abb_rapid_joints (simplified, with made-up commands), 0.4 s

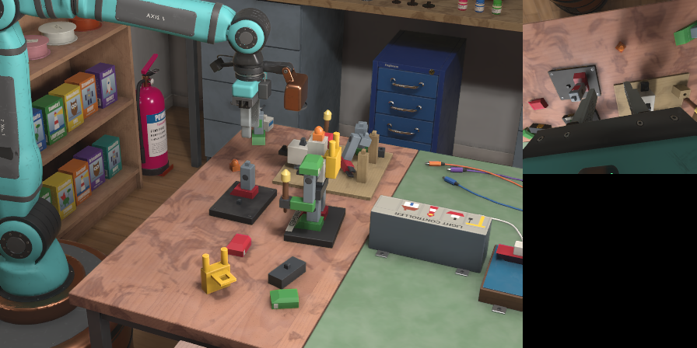R joints 9 -3 103 0 79 10, 624 -89 139, 1 -1 -100, 32 95 0, 49. Camera 607 -1789 937, 2 88 -48, 100 -3 0
MoveAbsJ [8.9,-2.6,102.7,-0.2,79.4,9.8], v10, fine, tool0;
g_MoveTo 49.1;

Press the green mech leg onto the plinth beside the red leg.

MoveAbsJ [-3.4,-2.0,103.0,0.0,78.4,12.1], v300, fine, tool0;
